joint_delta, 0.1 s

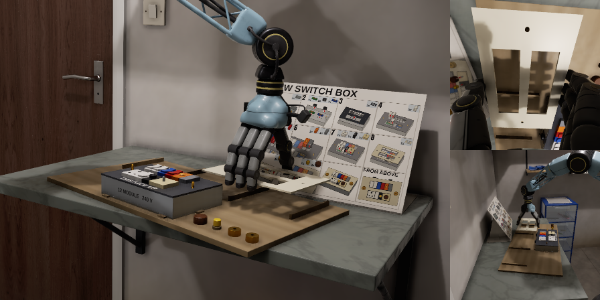R joints 17 62 -36 71 37 58 135, 729 -493 85, 0 0 -100, -98 21 0, 152, tips 0 -91 176, 30 84 178, 0 85 179, -30 85 179. Torso joints 529. Camera -355 -970 374, 86 46 -20, 48 -88 4

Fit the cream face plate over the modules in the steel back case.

R458442491592492476496485t500517505i500490503m500492503r500492502
